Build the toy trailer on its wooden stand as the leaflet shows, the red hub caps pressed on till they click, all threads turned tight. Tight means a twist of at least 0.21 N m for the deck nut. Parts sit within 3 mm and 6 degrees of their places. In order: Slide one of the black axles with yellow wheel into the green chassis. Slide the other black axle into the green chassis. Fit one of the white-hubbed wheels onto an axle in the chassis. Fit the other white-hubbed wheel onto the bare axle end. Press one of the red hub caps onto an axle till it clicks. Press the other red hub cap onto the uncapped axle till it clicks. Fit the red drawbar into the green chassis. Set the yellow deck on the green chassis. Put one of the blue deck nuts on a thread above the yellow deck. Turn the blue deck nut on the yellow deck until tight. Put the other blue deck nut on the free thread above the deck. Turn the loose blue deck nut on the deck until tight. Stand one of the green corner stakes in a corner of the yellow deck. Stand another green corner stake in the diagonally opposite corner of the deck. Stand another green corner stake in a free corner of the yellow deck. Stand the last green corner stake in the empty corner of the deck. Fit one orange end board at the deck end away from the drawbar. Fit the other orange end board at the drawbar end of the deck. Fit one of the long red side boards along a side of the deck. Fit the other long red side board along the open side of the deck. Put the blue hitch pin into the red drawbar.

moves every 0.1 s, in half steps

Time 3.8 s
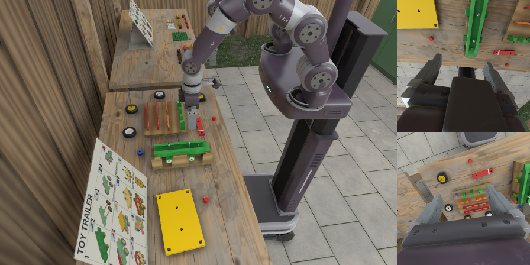C543 R519648534501600500506500400094e557532531 L497659439501600500494500600094e541548437

R502498500 L502498500
R502504500 L502504500
R502518500e498520500 L502518500e498520500
R502536498e500536500 L502536498e500538500
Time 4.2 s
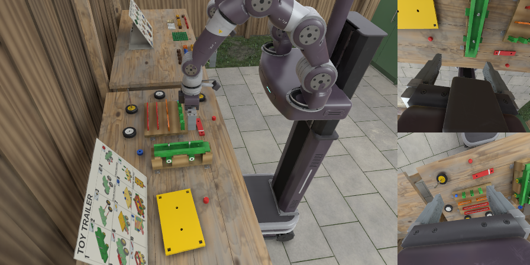C543 R519651534501600500506500400094e556534531 L497662439501600500494500600094e541549437

R502544498e500546500 L502544498e500546500
R502542498e500544500 L502542500e500544500
R502532500e504538501 L502532500e502536500
R502516500e504522501 L502516500e502520500
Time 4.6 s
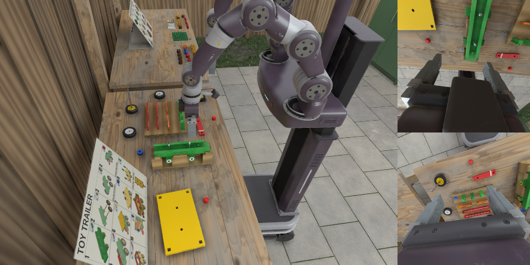C543 R519659534501600500506500400094e557543531 L497670439501600500494500600094e541558437

R502502500
hold
hold
hold
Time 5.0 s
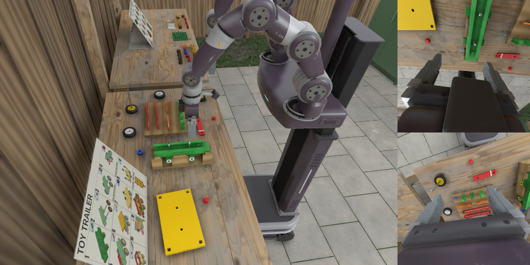C543 R519659534501600500506500400094e557544531 L497670439501600500494500600094e541559437

L504492501500520500500
L507486505500542500500
L513494512500568498500
L520510519501586496500
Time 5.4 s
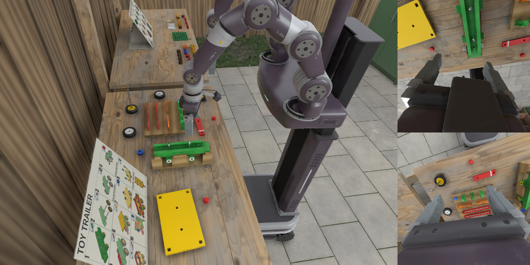C543 R519659534501600500506500400094e557544531 L499669440502600500529500596094e542558438

L525526525503598494500
L527538528503602494500
L529546528503602494500
L528550530504602497500
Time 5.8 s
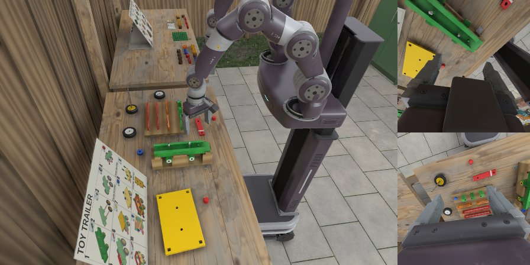C543 R519659534501600500506500400094e557544531 L504678446506600499586495551094e540562441

L512554534503600504500
L489556539504598515500
L456550543502590531500
L432540546503580543500
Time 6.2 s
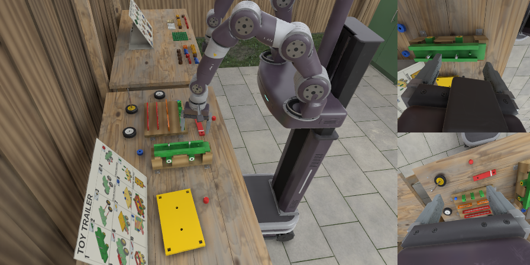C543 R519659534501600500506500400094e557544531 L501688453496600500600504493094e536569447

L417528550501572553500
Re496500499 L413518553499568556500e500542518
Re494500499 L419506554495562558500e510544517
Re494500499 L425496555491558557500e506542517
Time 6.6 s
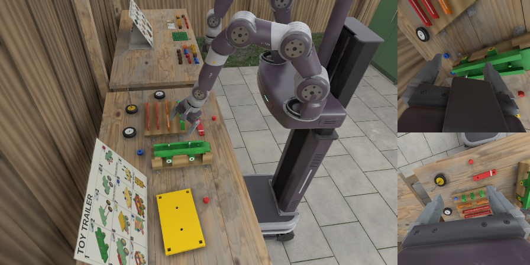C543 R519659534501600500506500400094e557543531 L482693465458590511572540443094e535577451

L428486557486556561500
L432482562484556562500
L439476565480556566500
L449472568476554565500
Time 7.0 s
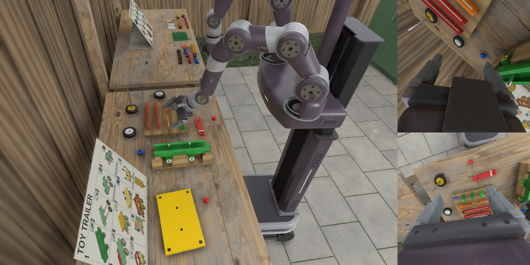C543 R519659534501600500506500400094e556543531 L470691477433571522528551419094e534586455

L468484577470556563500
L491502588464560558500
L519522601468562544500
L542536612478562531500
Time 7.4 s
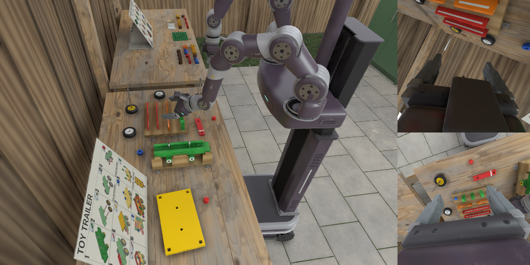C543 R519659534501600500506500400094e557543531 L468693498424549543468529410094e534597462

L560538616491562521500
L572532618500564516500
L580520617508562517500
L586512614512562520500
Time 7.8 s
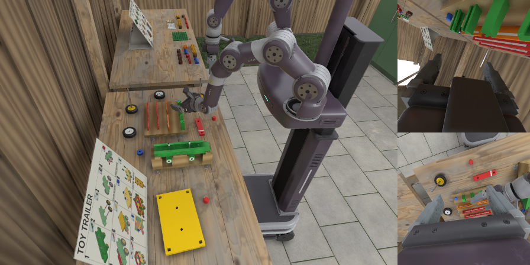C543 R519659534501600500506500400094e556543531 L480699519440541569434522429094e535609468

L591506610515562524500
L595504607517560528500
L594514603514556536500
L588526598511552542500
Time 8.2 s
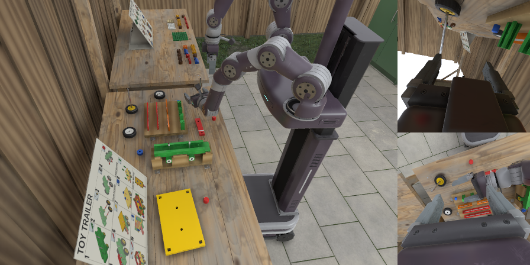C543 R519659534501600500506500400094e556543531 L501702544471523593405507468094e538622475

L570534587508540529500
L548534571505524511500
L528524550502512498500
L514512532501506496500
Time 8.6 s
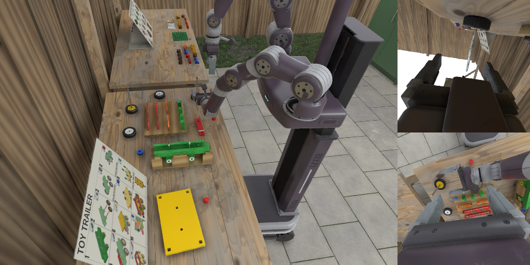C543 R519659534501600500506500400094e556543531 L510708557484518597401499484094e543636480

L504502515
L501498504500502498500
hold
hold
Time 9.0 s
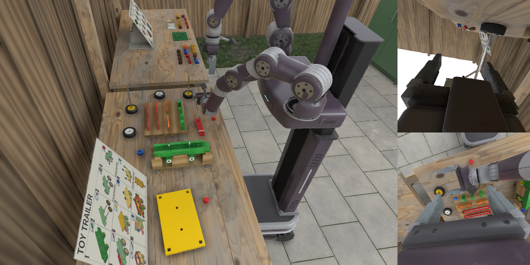C543 R519659534501600500506500400094e556543531 L510709559486518597401501485094e543638481

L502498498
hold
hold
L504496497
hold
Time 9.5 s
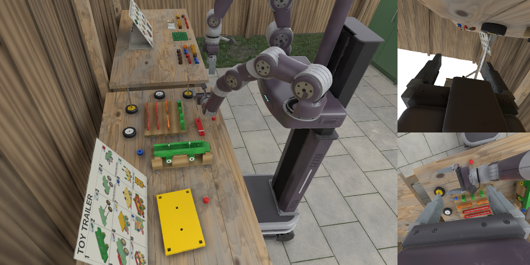C543 R519659534501600500506500400094e556543531 L510709559486518597401501485094e543637481

hold
hold
L494478483498496500500
L484456466496492499500
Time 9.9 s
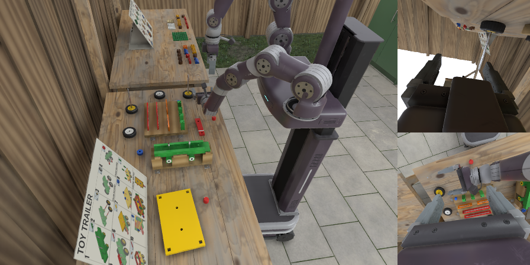C543 R519659534501600500506500400094e556543531 L509706557484519597401501483094e543635481

L462440449494486499500
L442436434492482497500
L425436426492480497500
L417440423492480497500
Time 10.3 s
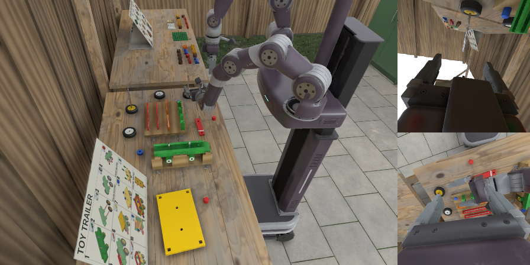C543 R519659534501600500506500400094e556543531 L497694544472524593404501471094e538618475

L411446424492478497500
L407452422494476499500
L405460422496476499500
L405466422496476499500
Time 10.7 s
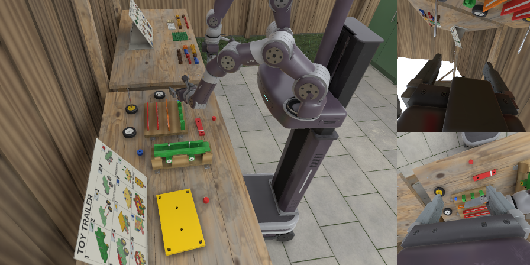C543 R519659534501600500506500400094e556543531 L477685528458528586410501456094e532608465

L410484428496476499500
L421502438498478502500
L453518460500484502500
L478522479500492500500
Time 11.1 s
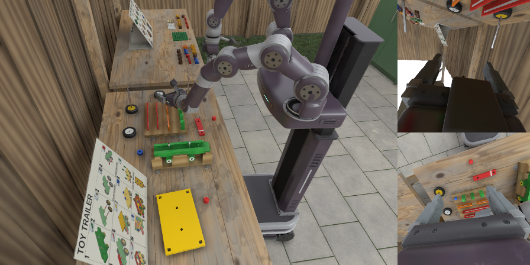C543 R519659534501600500506500400094e557543531 L464685518448529580416500446094e529609459

L497516494
hold
hold
L502498498
hold
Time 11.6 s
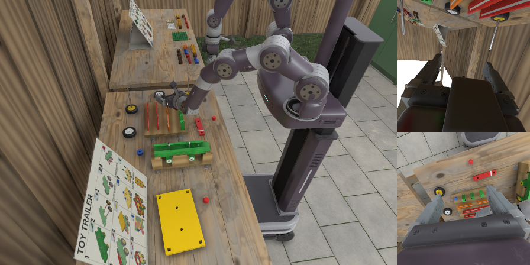C543 R519659534501600500506500400094e557543531 L464688517447529580417500445094e528611459

B506495502
B516487505
B528478509
B538471512
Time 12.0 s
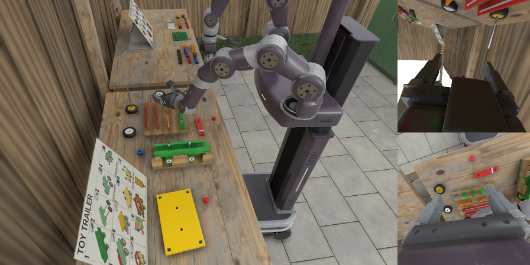C543 R513658536500600501508501400094e550543535 L458687519446529579418500443094e523612462

B546465515
B550462516
B549462516
B546464515
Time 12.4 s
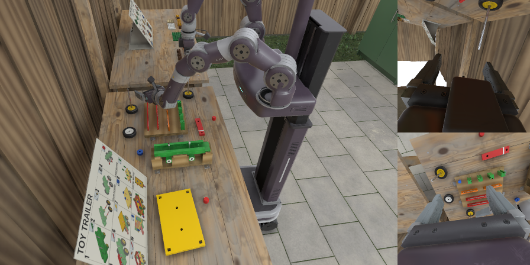C543 R488659547501600500512500401094e527543546 L434688527443530576420500440094e503612472

B540469513
B531476510
B520484506
B509493503
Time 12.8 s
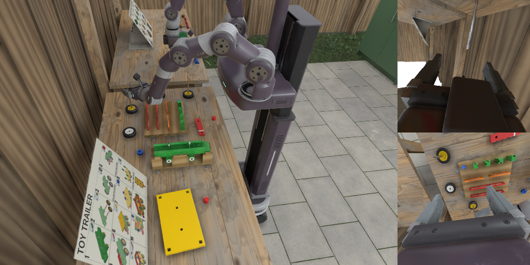C543 R473659553501600500515500401094e511543553 L419688531441530575422500438094e489611478

hold
hold
hold
hold
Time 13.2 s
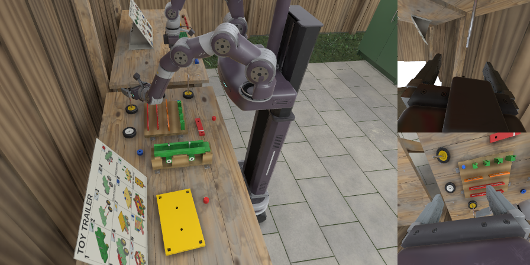C543 R473658552501600500515500401094e510543553 L419687531440529575422500437094e489611479

hold
hold
hold
hold
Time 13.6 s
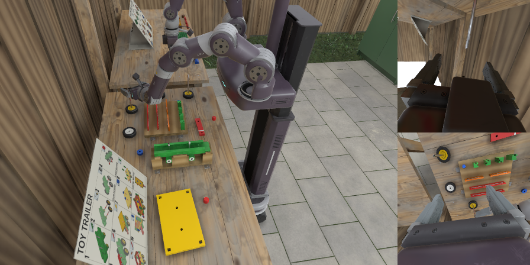C543 R472659553501600500515500401094e510543554 L418688531440530575422500437094e488611479

L511514486
L515536477
L513570478
L505590489
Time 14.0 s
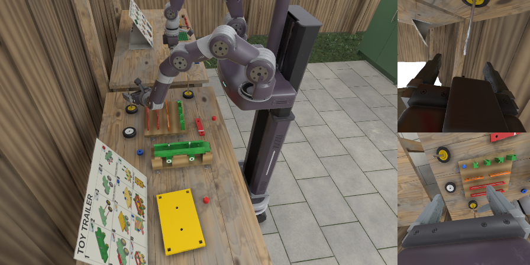C543 R472659553501600500515500401094e510543553 L420693528440529575422500437094e488618477

L497578503
L491548512
L491520512
hold
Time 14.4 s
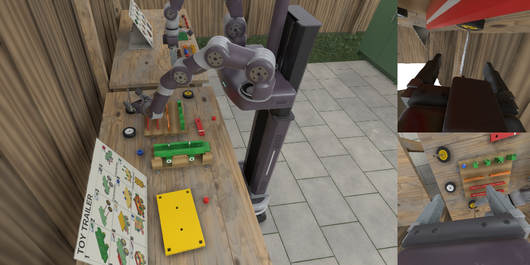C543 R472659553501600500515500401094e510543553 L419707530440529575422500438094e488631478

hold
hold
hold
hold
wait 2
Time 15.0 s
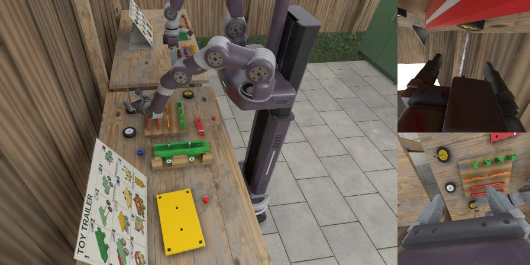C543 R472659553501600500515500401094e510543553 L419707530440529575422500437094e489631478

L489502512
L478510524
L475514531
L477512532
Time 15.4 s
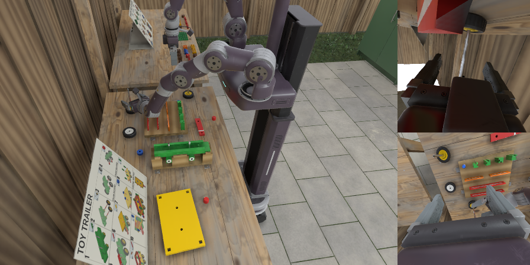C543 R472659553501600500515500401094e510543553 L415709534440529575422500438094e489636480

L479510528
L483508523
L488506518
L491502512
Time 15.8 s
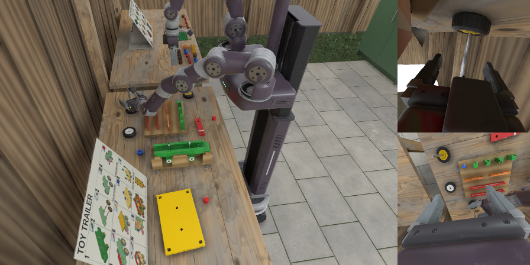C543 R472659553501600500515500401094e510543553 L410712540440530575422500438094e490643482

L496500507
L500498502
hold
L502498498500500500460
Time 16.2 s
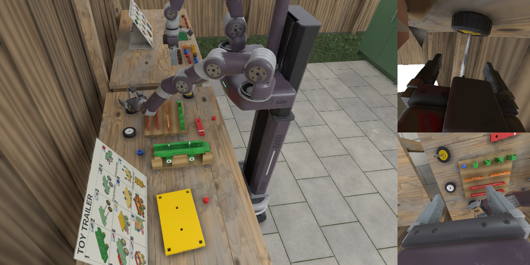C543 R472659553501600500515500401094e510543554 L410712540440529575422500437092e490644482

L502498498500500500460
L502498498500500500460
L502498498500500500460
L502498498500500500460
